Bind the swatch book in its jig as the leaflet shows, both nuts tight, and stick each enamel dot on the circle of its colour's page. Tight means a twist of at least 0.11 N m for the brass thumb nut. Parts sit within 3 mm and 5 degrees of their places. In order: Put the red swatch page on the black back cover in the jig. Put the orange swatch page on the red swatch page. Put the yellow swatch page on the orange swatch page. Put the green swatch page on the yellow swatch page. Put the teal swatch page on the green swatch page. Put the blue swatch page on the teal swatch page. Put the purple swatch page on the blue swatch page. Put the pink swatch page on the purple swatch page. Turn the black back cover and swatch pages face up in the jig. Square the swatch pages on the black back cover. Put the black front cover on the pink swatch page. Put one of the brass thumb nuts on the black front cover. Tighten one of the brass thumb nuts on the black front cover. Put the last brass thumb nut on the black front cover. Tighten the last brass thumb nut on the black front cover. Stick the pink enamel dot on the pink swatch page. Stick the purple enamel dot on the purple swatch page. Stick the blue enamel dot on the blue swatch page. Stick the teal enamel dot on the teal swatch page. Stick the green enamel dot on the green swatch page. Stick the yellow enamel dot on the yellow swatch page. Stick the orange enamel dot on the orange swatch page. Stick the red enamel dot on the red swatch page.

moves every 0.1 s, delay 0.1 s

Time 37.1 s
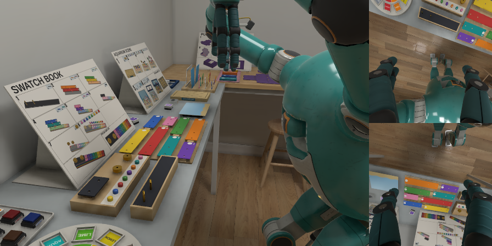C521 R533542494501600500507500400126t500425646i512574647m488574647e531518560 L519522405500600499493501600126t500575645i512426647m488426647e551499348

hold
B501501499
B504505498
B507511496
B510516493
B514521491
B517525490
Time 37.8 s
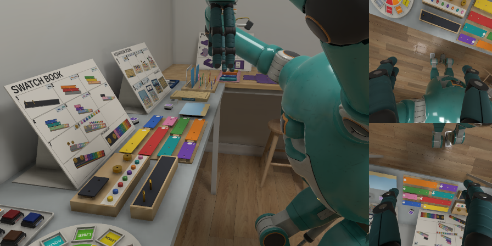C521 R531542491501600500506500400126t500425646i512574647m488574647e530518557 L516522402500600499494501600126t500575645i512426647m488426647e548499345

B519528488
B522531486
B523534486
B524535486
B524535485
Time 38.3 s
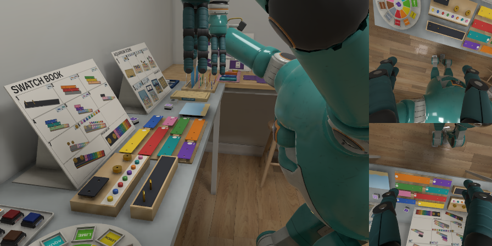C521 R522542478501600500501500400126t500425646i512574647m488574647e525518544 L503522390500600499499501600126t500575645i512426647m488426647e532499331

B524535485
B523534485
B522532486
B521530487
B518527489
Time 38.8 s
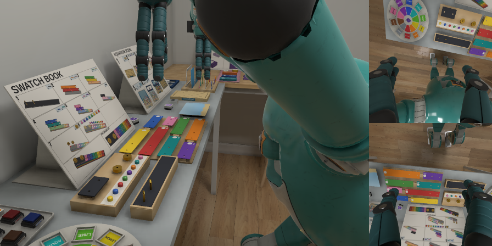C521 R512542464501600500496500400126t500425646i512574647m488574647e518518529 L487522376500600499505501600126t500575645i512426647m488426647e513499316

B515523490
B513518492
B510514494
B506509496
hold
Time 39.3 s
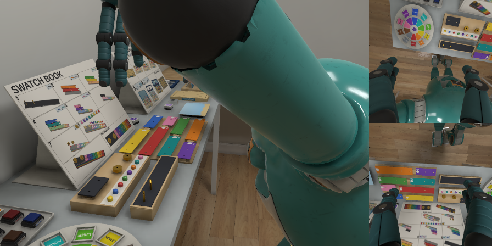C521 R504542455501600500492500400126t500425646i512574647m488574647e513518520 L477522368501600499508501600126t500575645i512426647m488426647e501499308

hold
hold
hold
hold
hold
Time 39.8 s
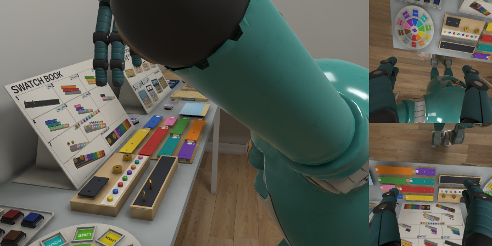C521 R504542455501600500492500400126t500425646i512574647m488574647e513518520 L477522368500600499508501600126t500575645i512426647m488426647e500499307

hold
R500504500t500503500i500497500m500497500 L502500493
R500507500t500512500i500489500m500489500e505499503 L504500483e510501486
R500505500i500488500m500488500 L507500472e519500477
Rt500510499i500489499m500489499 L510500463e526500471
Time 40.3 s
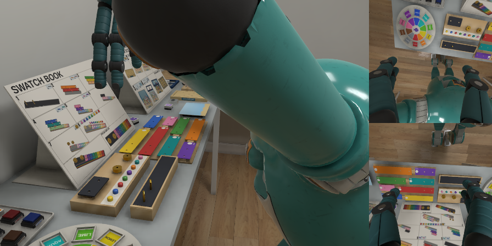C521 R504543455501600500492500400122t500430646i512569647m488569647e514518520 L478522365501600499508501600126t500575645i512426647m488426647e502499304

Rt500507499i500490499m500490499 L511500457e532501468
Rt500506500i500489500m500489500 L508501466e526503475
Rt500506500i500488500m500488500 L503501485
Rt500506500i500487500m500487500 L500501498
Rt500508500i500488500m500488500
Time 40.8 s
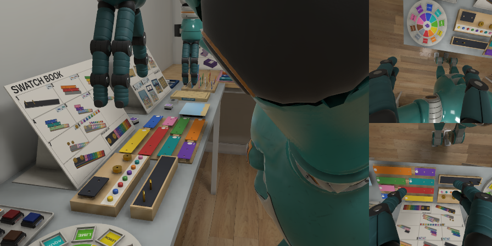C521 R504543454501600500492500400091t500443646i512551647m488551647e514518520 L483523348500600500508500600126t500575645i512426647m488426647e515500292

Rt500508500i500488500m500488500 L500500500
Rt500509500i500488500m500488500
R499501500500501500500t500509500i500495500m500495500
R495503500499506500500t500509500i500495500m500495500
R489505501499514500500t500510500i500497500m500497500
